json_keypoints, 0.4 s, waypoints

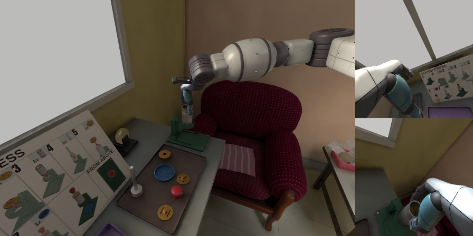R 530 -710 191, 1 0 -100, 30 -96 0, 42, tips 13 25 152, 35 87 155, 9 89 154. L 761 -54 503, 0 0 -100, -100 0 0, 119, tips 22 14 152, 30 -130 154, 6 -130 154. Camera 473 1 584, 12 -84 -53, -99 -14 -1
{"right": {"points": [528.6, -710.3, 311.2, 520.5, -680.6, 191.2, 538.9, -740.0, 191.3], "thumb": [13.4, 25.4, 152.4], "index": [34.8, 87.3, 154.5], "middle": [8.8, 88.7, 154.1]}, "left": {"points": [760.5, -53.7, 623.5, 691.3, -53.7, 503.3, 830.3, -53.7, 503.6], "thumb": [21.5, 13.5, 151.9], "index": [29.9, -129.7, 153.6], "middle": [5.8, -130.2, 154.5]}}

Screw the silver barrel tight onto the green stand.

{"right": {"points": [529.0, -710.2, 312.3, 528.2, -686.6, 192.3, 530.5, -733.9, 192.3], "thumb": [34.2, 64.3, 140.6], "index": [30.8, 69.1, 149.5], "middle": [8.5, 71.4, 148.1]}, "left": {"points": [760.4, -53.4, 623.5, 691.2, -53.4, 503.3, 830.2, -53.4, 503.6]}}
